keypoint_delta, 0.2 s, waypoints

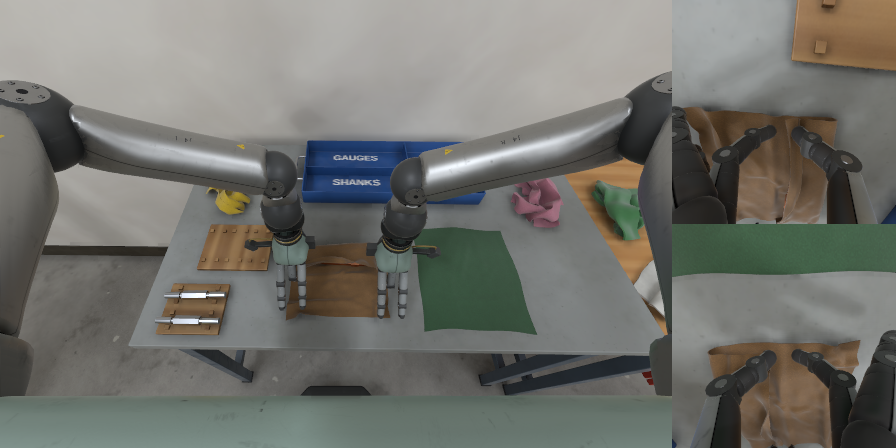R 122 639 306, 0 100 0, 0 0 -100, 17, tips 0 -18 145, 23 102 129, 0 16 146, -23 102 129. L -98 641 325, 0 100 0, 0 0 100, 17, tips 0 18 145, 23 -102 129, 0 -16 147, -23 -99 132. Base. Head 0 54. Camera 669, 0 81 58, 100 0 0

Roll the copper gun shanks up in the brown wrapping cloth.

R498496492500500506500500494t500496500i500500500m500504500r500501499 L499496490500500506500499494t500504500i500500500m500496500r500498498 B500500500 E499500
